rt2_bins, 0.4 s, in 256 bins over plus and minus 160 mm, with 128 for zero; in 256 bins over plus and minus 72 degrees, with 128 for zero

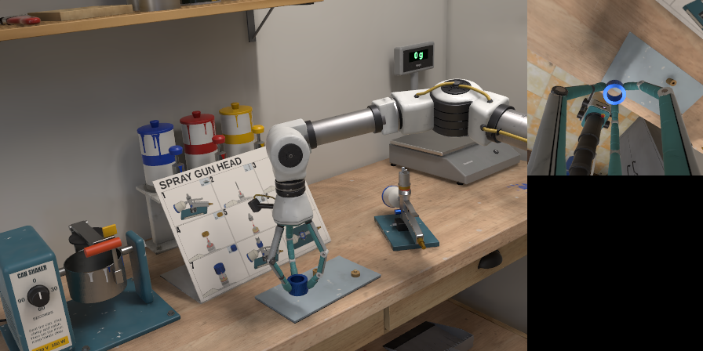R 597 65 959, 0 0 -100, -6 -100 0, 37, tips 0 -26 199, 21 12 199, -21 12 199. Base. Camera -165 798 1569, 71 -62 -33, -68 -73 -8

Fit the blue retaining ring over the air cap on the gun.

0 134 78 173 128 128 144 223 128 128 128 128 128 128 128 128 128 128 128 128
